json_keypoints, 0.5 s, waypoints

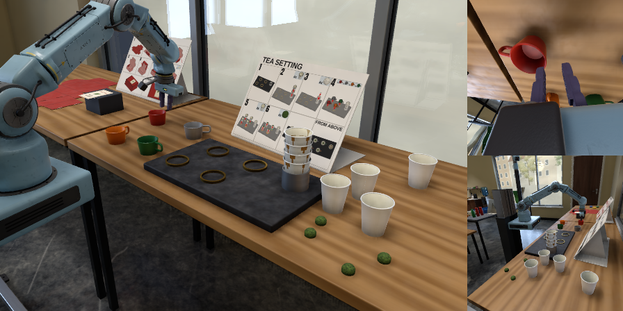R 698 133 61, -1 13 -99, 3 -99 -13, 24. Base. Camera -364 -899 505, 76 51 -41, 56 -83 -1
{"arm": {"points": [698.8, 116.8, 180.4, 697.0, 154.7, 64.4, 698.2, 110.7, 58.5]}, "base": [0.0, 0.0, 0.000]}

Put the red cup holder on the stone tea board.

{"arm": {"points": [700.1, 122.9, 174.1, 698.8, 160.9, 58.1, 700.0, 117.0, 52.2]}, "base": [0.0, -0.1, 0.000]}
